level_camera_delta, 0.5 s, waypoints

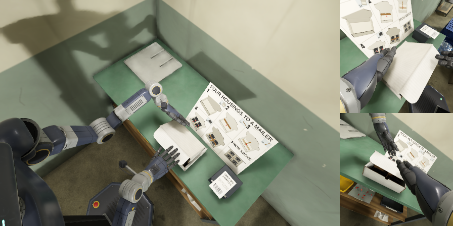R -32 936 216, 10 96 28, 73 -26 63, 28, tips 55 104 74, 27 143 97, 4 151 106, -17 145 97, -39 122 86. L 20 939 398, -16 80 -58, -94 -30 -15, 30, tips 56 -104 74, 27 -143 97, 4 -154 101, -18 -145 98, -40 -123 85. Base. Camera 1906, 2 89 46, 100 -2 0

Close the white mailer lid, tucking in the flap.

R469522512496494482499m499502496r500500501l500500500 L514511489506519508499t500500500i500500500m500499499r500501501l500500500 B500500500
